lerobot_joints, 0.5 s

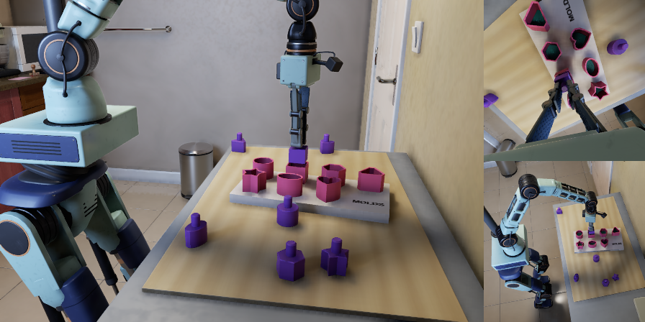R joints -16 31 -12 98 8 51 17, 537 62 993, 1 0 -100, -28 -96 0, 14. Torso joints 400. Base. Camera 592 -857 1251, -19 93 -33, 98 20 -1
{"j1.pos": -15.8, "j2.pos": 31.4, "j3.pos": -11.5, "j4.pos": 97.7, "j5.pos": 7.6, "j6.pos": 51.3, "j7.pos": 17.2, "grip.pos": 10, "t1.pos": 399.7, "forward.pos": 0.0, "left.pos": 0.0, "turn_left.pos": 0.0}

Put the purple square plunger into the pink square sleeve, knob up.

{"j1.pos": -15.6, "j2.pos": 32.5, "j3.pos": -11.3, "j4.pos": 98.5, "j5.pos": 7.8, "j6.pos": 49.4, "j7.pos": 17.1, "grip.pos": 0, "t1.pos": 399.7, "forward.pos": -0.1, "left.pos": 0.0, "turn_left.pos": 0.0}
